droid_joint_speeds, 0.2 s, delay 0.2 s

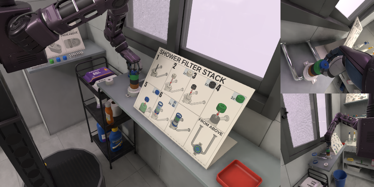R joints 121 27 -147 119 74 -73 152, 455 -207 131, 0 0 -100, 44 -90 0, 24, tips 13 21 104, 20 58 105, 5 57 105, -8 34 53, -17 33 48. Torso joints 727. Base. Camera -27 -880 587, 50 64 -58, 79 -61 -1

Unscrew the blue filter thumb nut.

[-0.08, 0.94, 0.16, 0.27, -1.07, 0.59, -1.76, 0.90, 0.002, 0.026, -0.014, -0.004, -0.010, -0.005, 0.000, -0.016, -0.005, 0.000, -0.001, -0.008, -0.002, 0.000, -0.005, -0.001, 0.000, 0.000, 0.00]
